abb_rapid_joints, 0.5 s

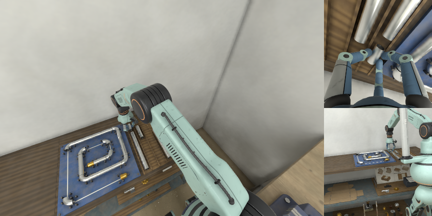R joints -13 55 65 -2 52 -76, 606 141 825, 0 0 -100, 0 100 0, 21, tips 0 -25 146, 11 11 143, -11 10 143. Torso joints 276. Base. Camera 45 173 1529, 63 -32 -71, -45 -89 0
MoveAbsJ [-12.6,55.2,65.0,-2.1,52.0,-76.3], vmax, fine, tool0;
g_MoveTo 20.6;
Set_thumb [0.0,-24.7,145.8];
Set_index [10.8,10.6,142.5];
Set_middle [-10.9,10.3,142.9];
Set_torso [276.3];
Set_base [0.0,0.0,0.0];

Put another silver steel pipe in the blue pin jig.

MoveAbsJ [-12.9,52.1,65.8,-0.8,54.8,-76.8], vmax, fine, tool0;
g_MoveTo 4.5;
Set_thumb [0.0,-13.8,141.4];
Set_index [6.4,4.1,139.1];
Set_middle [-7.0,3.9,139.2];
